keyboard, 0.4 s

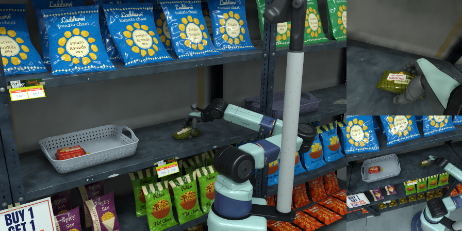R 54 630 1710, -46 88 9, -28 -23 93, 86, tips 15 -4 124, 21 97 125, 4 98 125, -12 98 122, -28 98 106. Camera 658, -1 30 95, 100 2 0

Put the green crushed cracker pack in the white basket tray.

> x18 thumb 0 8 0 index 0 -6 0 middle 0 -7 0 ring 0 -7 0 little 0 -11 3
